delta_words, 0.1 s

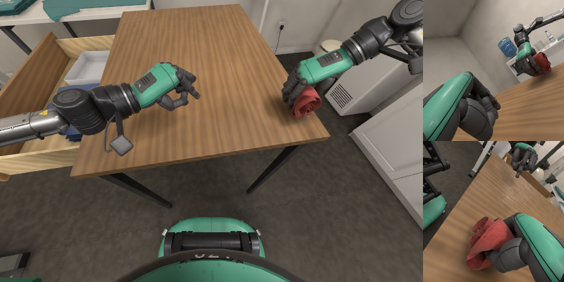R 241 307 309, -4 100 0, -100 -4 -5, 8, tips 17 39 122, 24 62 125, 3 62 125, -12 58 122, -27 59 110. L -41 258 283, 58 70 41, -57 71 -41, 0, tips 21 -44 81, 17 -48 125, 6 -44 74, -10 -40 66, -22 -39 60. Base. Head 0 46. Camera 1185, 0 86 51, 100 0 0

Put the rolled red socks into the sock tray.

R left 2 up 19 near 1 cw 1 tipleft 2 close 8t503534482i496478491m501489495r501493498l500499500 L right 0t500500500i500500500m500501500r500500500l500500500 B500500500 E500499
